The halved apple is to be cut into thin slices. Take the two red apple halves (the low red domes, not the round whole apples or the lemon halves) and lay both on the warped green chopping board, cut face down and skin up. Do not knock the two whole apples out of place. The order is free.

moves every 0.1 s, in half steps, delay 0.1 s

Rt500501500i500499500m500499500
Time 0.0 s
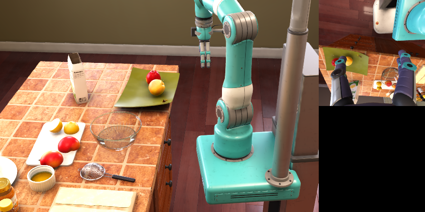C532 R530693642500600500505500400106t500437622i510562623m490562623e552639580

R496500503500496500500t500509500i500491500m500491500
R490500506500492500500t500509502i500498501m500498501
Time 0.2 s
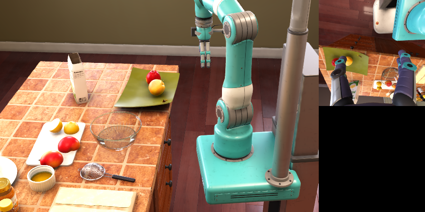C532 R530693642500600500505500400106t500438622i510561623m490561623e552639580

R480500512501482503500t500512503i500492502m500492502
R471500516501474503500t500502499i500497499m500497499
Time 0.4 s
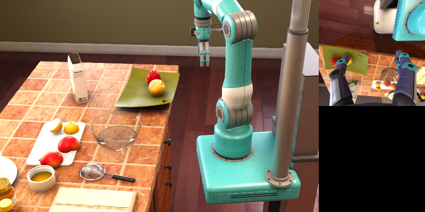C532 R529693643500600500509500400099t500444624i510558624m490558624e551639581

R461500520503466504500i500498499m500498499
R455502523503462504500i500500498m500500498
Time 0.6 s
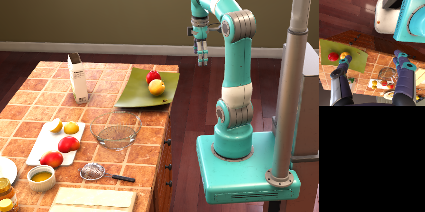C532 R526693645499600500519500402091t500448624i510553624m490553624e551639583

R453502522503460504500t500501499i500497499m500497499
R452502521503460504500t500505501i500495501m500495501
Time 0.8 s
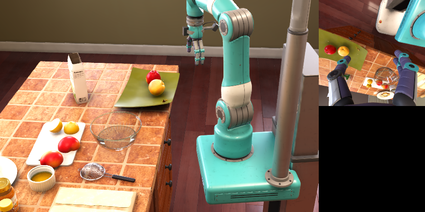C532 R521693647498600501533502406094t500446622i510554623m490554623e549639586

R449504517504462505500t500518502i500487502m500487502
R449504517504462505500t500504501i500496501m500496501
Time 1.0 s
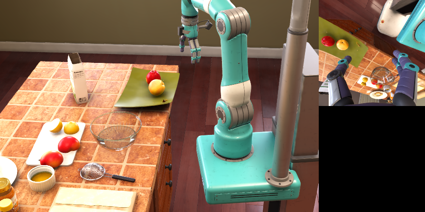C532 R516693649496600501546503411087t500449623i510550624m490550624e548639589

R448504514503460504500t500508500i500493500m500493500
R447506513503460504500t500491498i500506498m500506498
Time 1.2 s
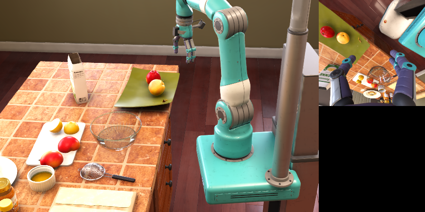C532 R510693651495600502557505418075t500456624i510545625m490545625e546639592

R446508511504460505500
R447506509504460505500i500506499m500506499
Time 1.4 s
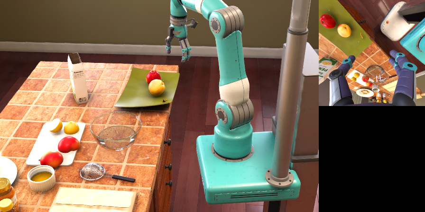C532 R505694652494600502568506427079t500453623i510546624m490546624e544640595

R445506508504460505500
R443508507503462504500
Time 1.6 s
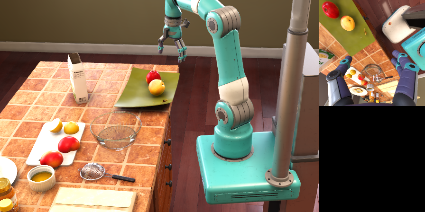C532 R499695653492600502578508438087t500449622i510550623m490550623e541641597

R442510504503462504500
R443510503504460505500
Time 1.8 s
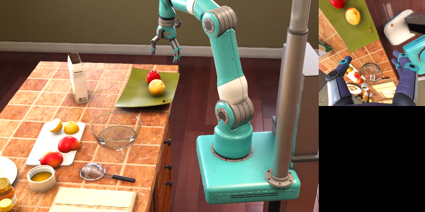C532 R493696654491600502586509449088t500448622i510550623m490550623e539642599

R443510500503460506500
R442510497503462506500
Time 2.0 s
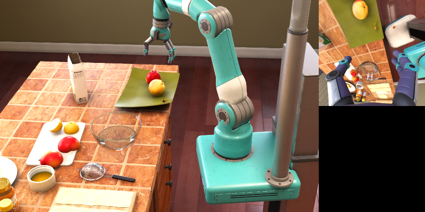C532 R488697654489599502592511462088t500448622i510550623m490550623e536643601

R443512495504462505500
R441514494504460505500
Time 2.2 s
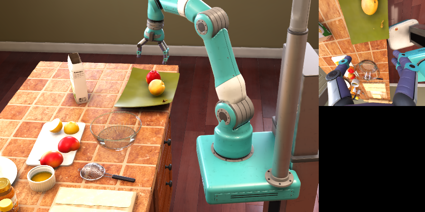C532 R483698654487599501595512472088t500448622i510550623m490550623e533644603

R440514492504460505500
R441514490504460505500
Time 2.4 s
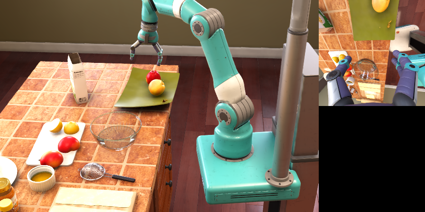C532 R475699653486599501598514490088t500448622i510550623m490550623e530646605

R441514487506462506500
R442516485506462506500
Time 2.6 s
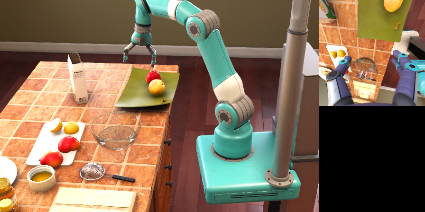C532 R469701652484599500599516504088t500448622i510550623m490550623e526647606

R441516483504462505500
R442516481504460505500
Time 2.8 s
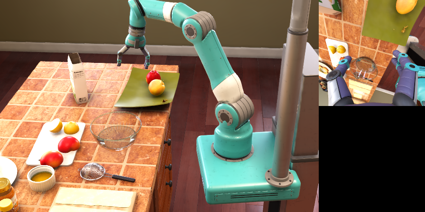C532 R463703651483598500597517517088t500448622i510550623m490550623e523649607

R443518479505460507500
R442518477505460507500
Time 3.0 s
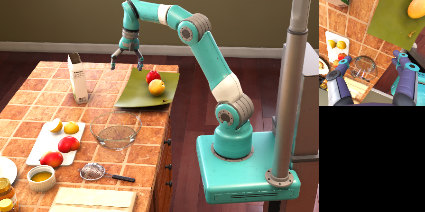C532 R457704649482598499593518531088t500448622i510550623m490550623e520651608

R441518474506462506500
R442520472506462506500
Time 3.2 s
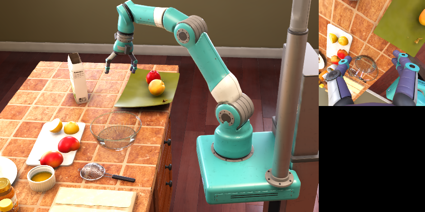C532 R451706646479598498587519545088t500448622i510550623m490550623e517653608

R445520471506462506500
R447520468503462506500
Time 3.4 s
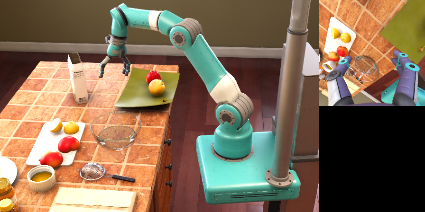C532 R445708643478598497580519556088t500448622i510550623m490550623e513655608

R445522467505460507500
R444522464505460507500
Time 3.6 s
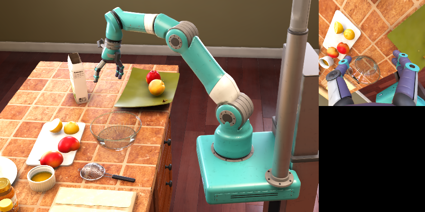C532 R440710640477597496571520567088t500448622i510550623m490550623e510657608

R446522461506462506500
R447524459506462506500
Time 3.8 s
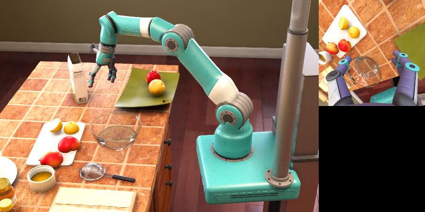C532 R434713636475597494561520577088t500448622i510550623m490550623e506660607

R450524458505462507500
R451524456505462507500
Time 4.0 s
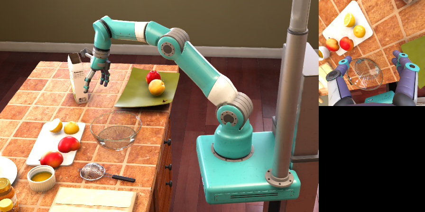C532 R430715633475597494552519583088t500448622i510550623m490550623e503662607

R453524453507462508500
R454526451507462508500
